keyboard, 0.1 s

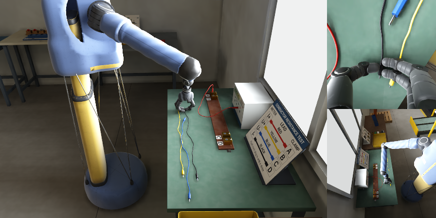R 123 1061 1722, -8 99 13, -99 -6 -15, 5, tips 0 -16 159, 15 10 160, -15 12 160. Base. Camera 1066, -1 52 86, 100 3 0

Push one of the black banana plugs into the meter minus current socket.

> x5
